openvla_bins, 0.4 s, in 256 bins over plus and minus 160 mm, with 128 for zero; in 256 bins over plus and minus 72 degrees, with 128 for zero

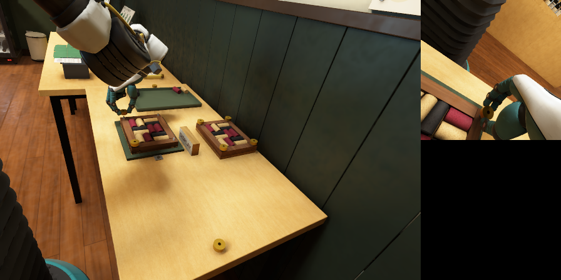R -295 -102 766, -15 83 53, -89 12 -44, 18, tips 15 30 124, 24 63 125, 7 63 125, -10 42 56, -22 42 51. Base. Camera 430, 15 -83 -53

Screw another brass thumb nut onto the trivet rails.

127 134 132 128 128 128 8 128 128 128 128 128 128 128 128 128 128 128 128 128 128 128 128 128 128
